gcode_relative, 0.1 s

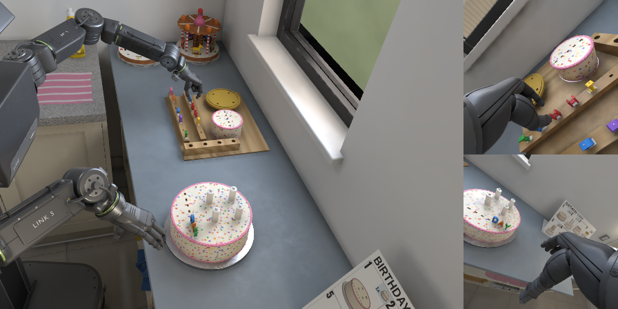R 462 -259 1133, 0 0 -100, 100 0 0, 81, tips 13 -10 103, 18 89 104, 3 90 105, -11 90 102, -24 88 86. L 554 540 979, 0 -1 -100, -96 -27 1, 10, tips 13 -23 104, 13 -56 106, 5 -36 62, -8 -33 56, -17 -33 50. Base. Camera 564 -818 1909, 10 74 -67, 99 -2 12

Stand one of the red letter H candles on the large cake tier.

T2 G91 G1 X0.5 Y0.3 Z-0.9 A0.0 B0.0 C0.0 S10.7
